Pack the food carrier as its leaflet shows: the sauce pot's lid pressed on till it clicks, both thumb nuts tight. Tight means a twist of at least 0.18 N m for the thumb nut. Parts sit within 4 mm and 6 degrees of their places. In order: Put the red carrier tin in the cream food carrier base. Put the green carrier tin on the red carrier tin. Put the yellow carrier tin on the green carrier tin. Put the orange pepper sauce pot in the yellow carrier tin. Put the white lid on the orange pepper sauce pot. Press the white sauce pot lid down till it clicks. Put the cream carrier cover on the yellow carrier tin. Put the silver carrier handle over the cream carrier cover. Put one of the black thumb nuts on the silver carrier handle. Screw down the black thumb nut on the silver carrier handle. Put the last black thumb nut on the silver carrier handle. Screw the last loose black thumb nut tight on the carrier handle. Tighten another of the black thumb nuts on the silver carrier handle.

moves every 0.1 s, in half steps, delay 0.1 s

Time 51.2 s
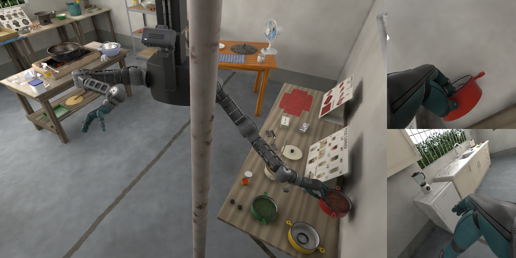C542 R365691464498556417401513511096t515488623i521606624m504606625r487607622e322668556 L658765414562574476432567530000t516462623i522447624m504447624r488439621e573729514

R502458499e500458500 L500454500e501460502
R502458499e500458500 L502454499e501460502
R500460500e500460500 L502456499e500460500
R500460500e500460500 L500456500e500460500
R500458500e500458500 L500454500m501504499r500505498e501458502
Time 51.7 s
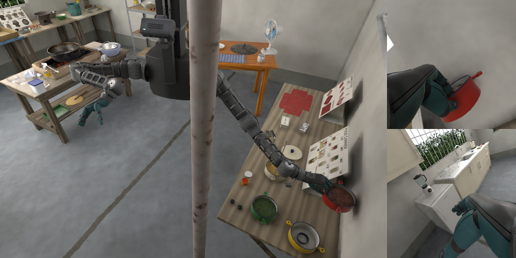C542 R365680464498556417401513511096t515488623i521606624m504606625r487607622e322657556 L658754414562574476432567530000t516462623i520447624m504447624r488440621e573718514

R502460499e500458500 L500456500e500458500
R502458499e500458500 L501454497e500458500
R502460499e500460500 L499456498e500460500
R499460498e500460500 L500454500e501460502
R499458498e500458500 L500454500e501460502
